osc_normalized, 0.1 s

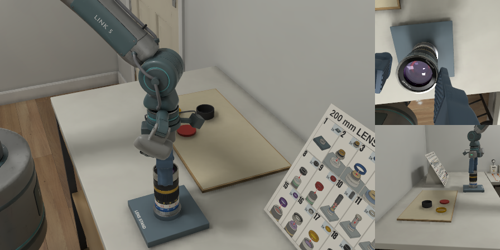R 428 -316 142, -2 -4 -100, -37 -93 5, 65. Base. Camera 172 -1038 757, 33 78 -53, 92 -40 0

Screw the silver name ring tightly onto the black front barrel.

[0.000, 0.000, 0.000, 0.000, 0.000, 0.005, -0.49, 0.000, 0.000, 0.000]
